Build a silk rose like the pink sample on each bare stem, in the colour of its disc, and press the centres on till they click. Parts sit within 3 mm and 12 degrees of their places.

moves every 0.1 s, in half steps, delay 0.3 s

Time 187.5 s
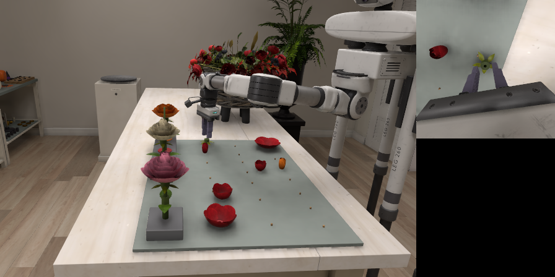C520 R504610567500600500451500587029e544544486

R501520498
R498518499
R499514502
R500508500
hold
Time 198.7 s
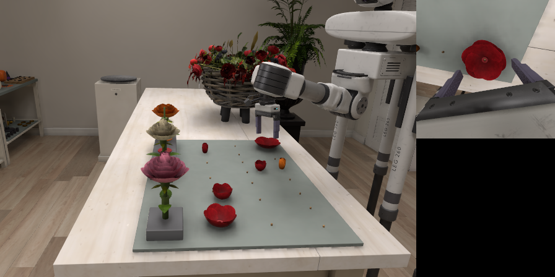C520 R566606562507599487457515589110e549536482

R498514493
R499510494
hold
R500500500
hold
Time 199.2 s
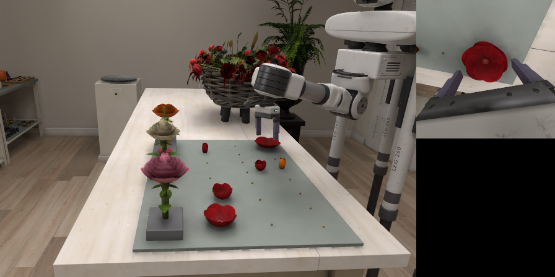C520 R566608561507599487457515589110e549537481

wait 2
R499502502
R500510500
R502518497
R502520494
R502520494
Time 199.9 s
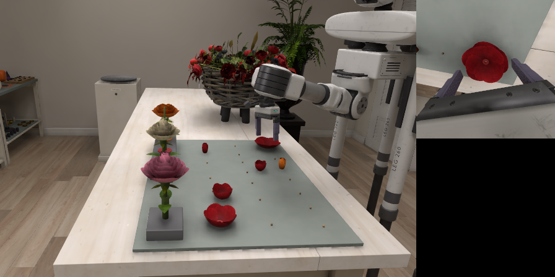C520 R566608562507599487457515589110e548537481

R501518496
R502516497
R501514498
R501512498
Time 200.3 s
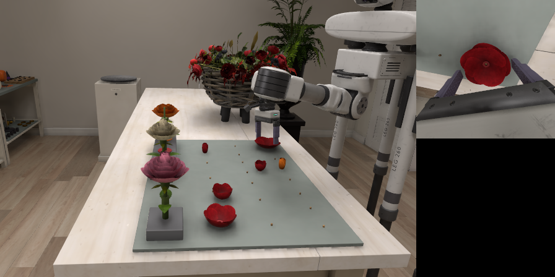C520 R567613560507599487457515589110e548539480

R501508498
hold
hold
hold
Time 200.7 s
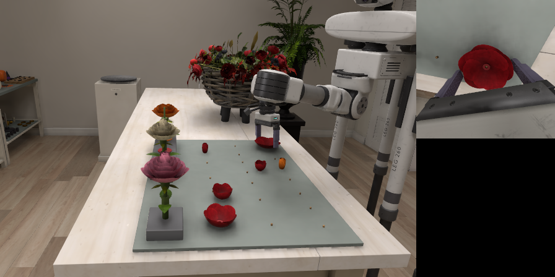C520 R567616560507599487457515589110e548541480

R500500500500500500491
hold
hold
hold
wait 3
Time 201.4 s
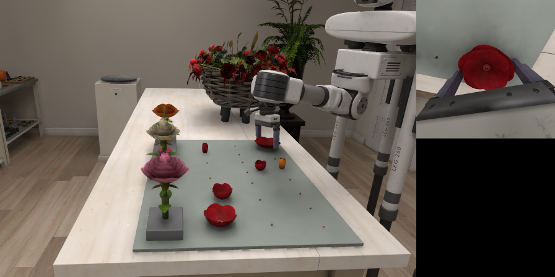C520 R567616560507599487457515589103e548541480

hold
R500500500500500500497
R500500500500500500490
R500500500500500500490
R500500500500500500490
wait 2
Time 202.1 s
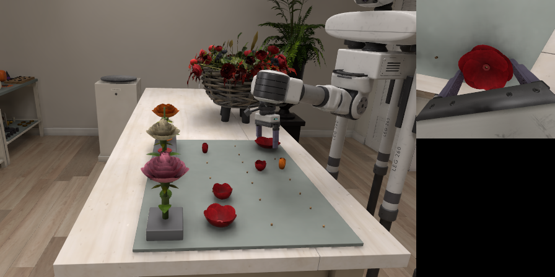C520 R567616560507599487457515589101e548541480

R500500500500500500505
hold
hold
hold
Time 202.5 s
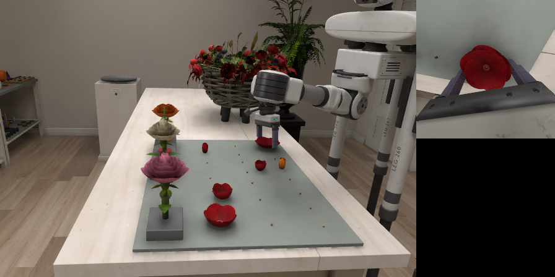C520 R567616560507599487457515589093e548541480

hold
hold
hold
hold
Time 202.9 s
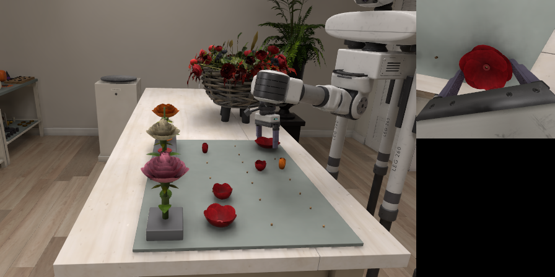C520 R567616560507599487457515589101e548541480

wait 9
R498482499500502500500
R492464497500504500500
R473452490500508500500
R450446483500516500500
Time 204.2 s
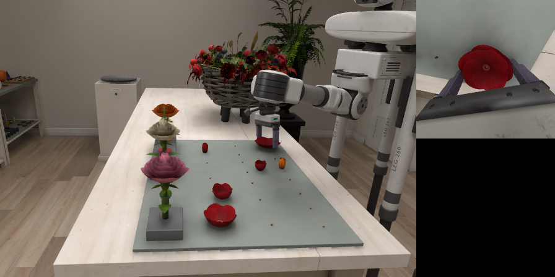C520 R567613560507599487458515590101e548540480

R430442477500520500500
R418440473500524500500
R414442469499524502500e522486474
R411446470499524502500e517486483
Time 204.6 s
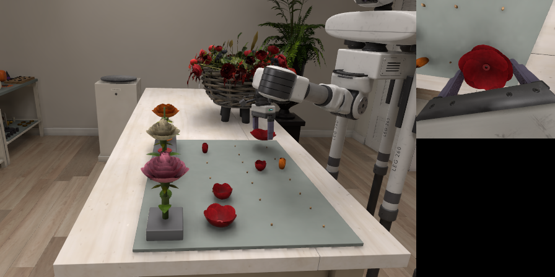C520 R555601556505599486469515594101e552537475

R409448468499524502500e512492487
R408448467500524500500e509494491
R408450467500524500500e504492498
R408452467499524502500
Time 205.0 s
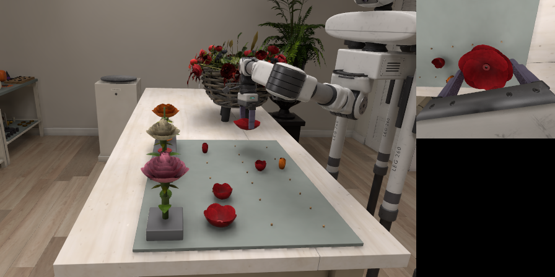C520 R538591550503599485485515598101e556535470

R408452467498524503500
R406454469499524502500
R406456469499526502500e493490517
R406458469499526502500e490488520
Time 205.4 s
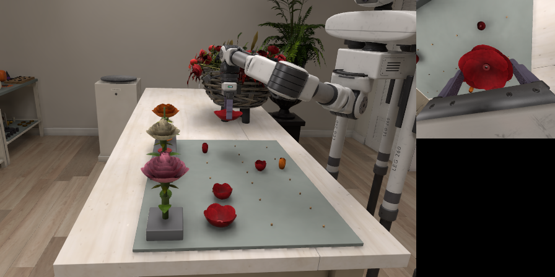C520 R516579542500599485504515599101e556534470

R405456468499524502500e487490525
R405458468499524502500e485488531
R403462467499524502500e483488537
R402464468499524502500e478492544
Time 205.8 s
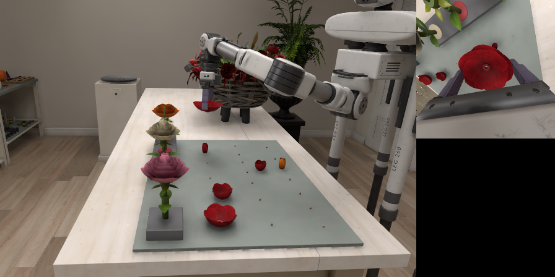C520 R498570536498599485520515597101e554532475

R404468469500524503500e479490546
R408476470500522503500
R424488475498518503500
R446504483498514503500
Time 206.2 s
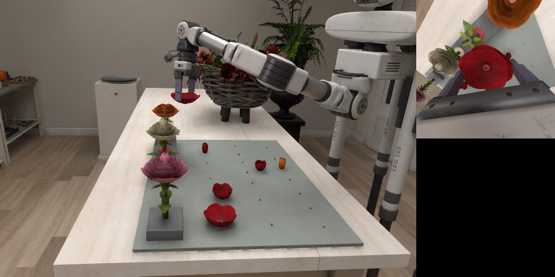C520 R478562528496599487537514592101e549530484

R469516492499508502500
R487524498499504502500
R497518500
hold
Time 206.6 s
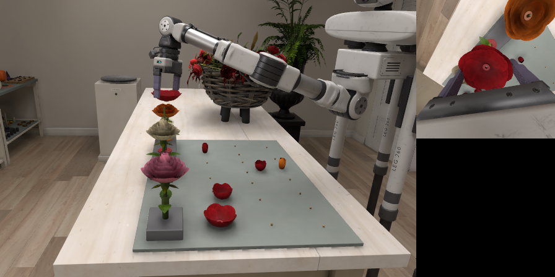C520 R466563524494599487547515587101e546531491

hold
R498504503
R495510504
R496512502
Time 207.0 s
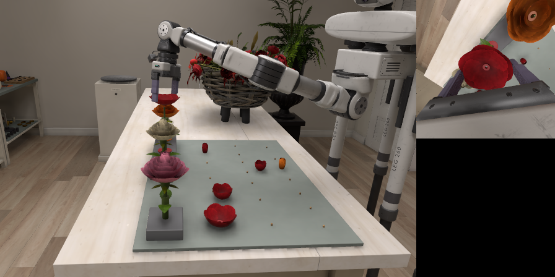C520 R466564524493599486547515587101e546532490

R500510500
R500510500
R500512500
R500516500
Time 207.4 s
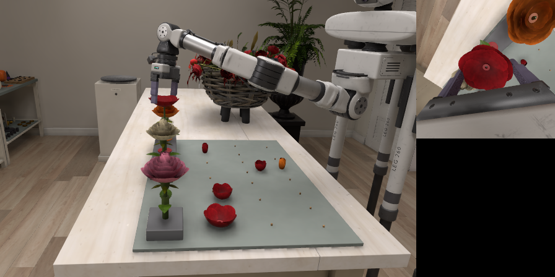C520 R465566525493599486547515587101e545533490

R500522500
R500524500e500508493
R500524500e500508493
R502524501e500508493
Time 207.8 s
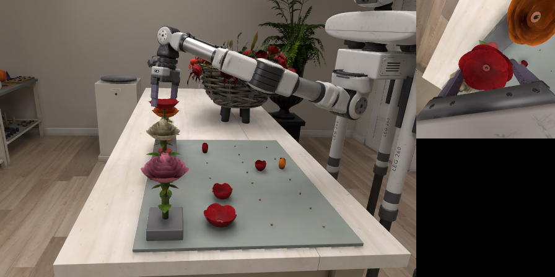C520 R465570525493599486547515587101e545535489

R500524500e499508494
R500516500
R500508500
hold
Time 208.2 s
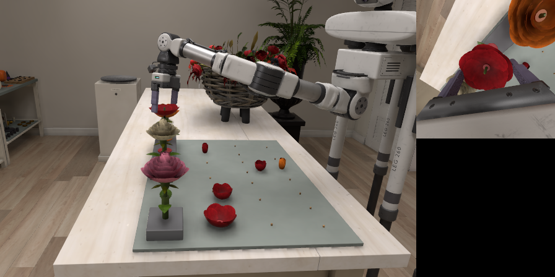C520 R465575525493599486547515587101e545537488

hold
hold
R500500500500500500509
hold
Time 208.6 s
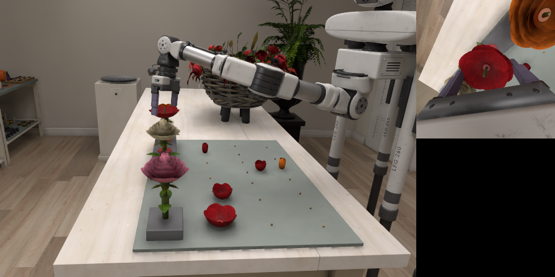C520 R465576525493599486547515587101e545537488

hold
hold
hold
hold
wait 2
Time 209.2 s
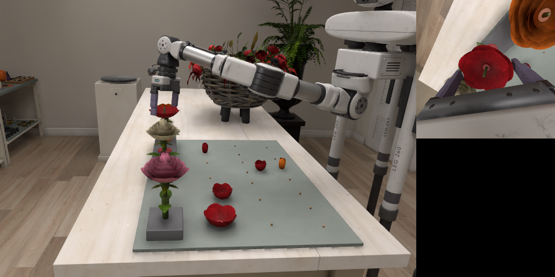C520 R465576525493599486547515587110e545537488

R500482503
R504462505
R508448503
R511448495501500498481
R520458470
